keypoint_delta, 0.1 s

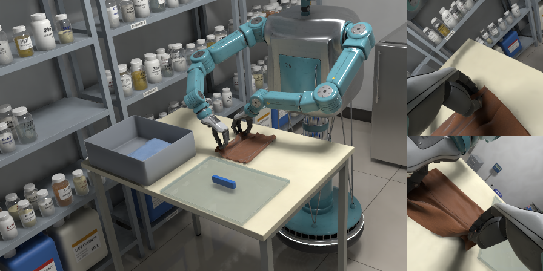R -32 912 1752, -1 100 1, 76 1 -65, 0, tips 16 43 122, 20 56 124, 4 53 122. L 70 941 1892, -2 100 2, 76 3 -65, 6, tips 17 -42 119, 21 -60 122, 4 -66 123. Base. Camera 953, -5 44 90, 99 12 0

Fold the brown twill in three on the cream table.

R500500500500500500500500500t503522489i500484493m500496498 L500502499516500487486499513t498517505i500490504m500497503 B500500500
